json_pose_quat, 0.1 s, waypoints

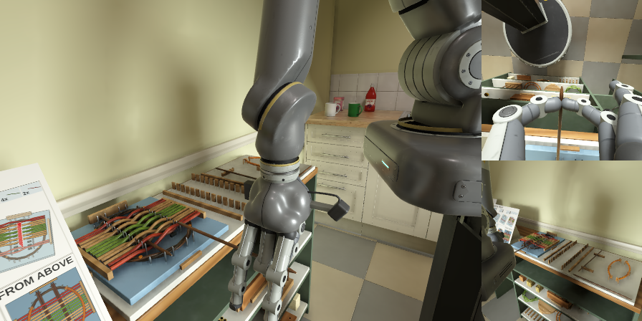R 327 137 69, -2 -4 -100, 39 92 -5, 0, tips 0 -13 158, 30 95 176, 0 9 161, -30 95 176. Base. Camera 309 518 390, 20 -93 -31, -98 -20 -4
{"arm": {"position": [0.327, 0.137, 0.069], "rotation": [0.006, -0.201, -0.979, 0.022], "gripper": 0.000, "thumb": [0.000, -0.013, 0.158], "index": [0.030, 0.095, 0.176], "middle": [0.000, 0.009, 0.161], "ring": [-0.030, 0.095, 0.176]}, "base": [0.000, 0.000, 0.000]}

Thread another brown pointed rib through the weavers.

{"arm": {"position": [0.327, 0.137, 0.068], "rotation": [0.007, -0.201, -0.979, 0.020], "thumb": [0.000, -0.004, 0.153], "middle": [0.000, -0.004, 0.153]}}
